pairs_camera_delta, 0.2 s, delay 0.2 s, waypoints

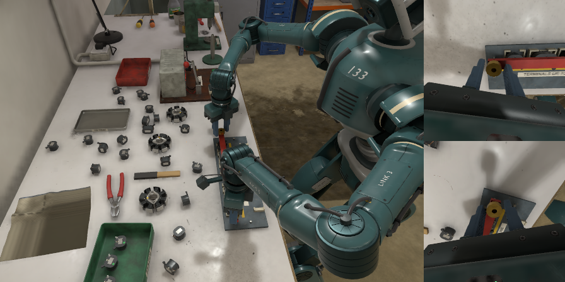R 33 -39 1106, 1 74 68, 82 -39 41, 35. L 62 197 843, 1 75 66, 18 -65 73, 36. Base. Camera 1568, -1 -74 -67

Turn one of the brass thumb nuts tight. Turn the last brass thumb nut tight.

R: position x=+0 y=+0 z=-1 rotation rx=-0.3 ry=-39.7 rz=-35.9 | L: position x=+0 y=+0 z=+0 rotation rx=-0.7 ry=-39.7 rz=-35.7 | base forward=+0 left=+0 turn_left=+0.0
